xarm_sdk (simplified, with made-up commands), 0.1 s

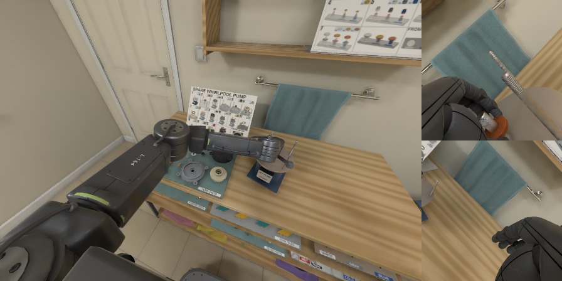R 419 -385 382, 0 0 -100, 100 0 0, 81, tips 13 -10 103, 18 89 104, 3 90 105, -11 90 102, -24 88 86. L 621 -117 161, 31 -15 -94, -88 31 -35, 20, tips 13 -23 104, 21 -56 105, 5 -56 105, -8 -35 48, -18 -34 44. Base. Head 18 42. Camera 133 23 614, 71 23 -67, 31 -95 0
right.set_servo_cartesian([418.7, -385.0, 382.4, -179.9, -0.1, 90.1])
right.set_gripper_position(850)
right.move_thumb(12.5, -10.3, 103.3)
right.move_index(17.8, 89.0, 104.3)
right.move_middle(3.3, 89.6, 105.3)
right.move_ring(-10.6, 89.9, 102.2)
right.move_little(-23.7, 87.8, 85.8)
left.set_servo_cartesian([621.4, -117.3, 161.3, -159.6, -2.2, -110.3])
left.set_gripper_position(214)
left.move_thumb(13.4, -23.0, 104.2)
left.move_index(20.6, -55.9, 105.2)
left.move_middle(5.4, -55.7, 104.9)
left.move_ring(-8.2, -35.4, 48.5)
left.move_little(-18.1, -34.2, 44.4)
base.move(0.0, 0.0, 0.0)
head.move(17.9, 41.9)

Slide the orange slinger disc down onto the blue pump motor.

right.set_servo_cartesian([418.6, -385.1, 382.5, -179.9, 0.0, 90.1])
left.set_servo_cartesian([621.4, -116.5, 158.5, -159.6, -2.2, -110.3])
left.set_gripper_position(58)
left.move_thumb(13.8, -29.4, 103.0)
left.move_index(19.0, -50.8, 103.7)
left.move_middle(5.2, -51.5, 103.3)
left.move_ring(-8.2, -35.5, 48.2)
left.move_little(-17.8, -34.3, 44.3)
base.move(0.0, -0.1, 0.0)
